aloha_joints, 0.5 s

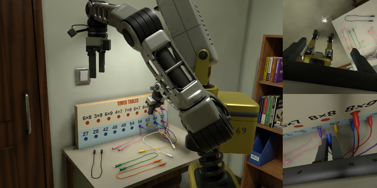R joints -19 42 62 94 38 -92 5, 231 -691 164, 27 -33 -90, -76 -65 0, 11. L joints 144 -4 -116 59 -30 99 -125, 401 -42 523, 0 0 -100, 0 -100 0, 110. Torso joints 463. Base. Camera 176 805 668, 8 -97 -25, -100 -9 3
[2.521, -0.077, -2.032, 1.029, -0.522, 1.719, -2.190, 1.00, -0.325, 0.727, 1.085, 1.645, 0.657, -1.611, 0.095, 0.10, 0.463, 0.000, 0.000, 0.000]

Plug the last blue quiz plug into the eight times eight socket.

[2.521, -0.076, -2.032, 1.030, -0.522, 1.719, -2.190, 1.00, -0.288, 0.775, 1.048, 1.564, 0.657, -1.582, 0.087, 0.00, 0.463, 0.000, 0.000, 0.000]
